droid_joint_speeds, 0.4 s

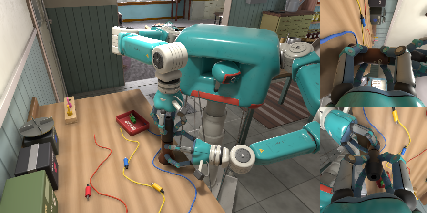R joints 100 31 -74 71 100 -94 151, 522 -64 133, 1 1 -100, 0 -100 -1, 30, tips 0 -21 122, 22 0 121, 0 22 121, -21 0 121. L joints 68 35 -79 79 9 27 -72, 522 -55 54, 11 -99 -7, 72 4 70, 43, tips 0 29 122, 27 0 123, 0 -28 123, -32 0 122. Torso joints 420. Base. Camera 991 122 521, -77 -35 -53, -42 91 1

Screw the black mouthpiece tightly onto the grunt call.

[0.00, -0.01, -0.01, -0.01, 0.00, 0.00, 0.56, 0.71, 0.000, -0.069, 0.036, 0.086, 0.000, 0.054, 0.000, 0.090, 0.054, -0.088, 0.000, 0.051, 0.00, 0.00, 0.00, 0.00, 0.00, 0.00, 0.00, 0.77, 0.000, 0.000, 0.000, 0.000, 0.000, 0.000, 0.000, 0.000, 0.000, 0.000, 0.000, 0.000, 0.000, 0.000, 0.000, 0.000]
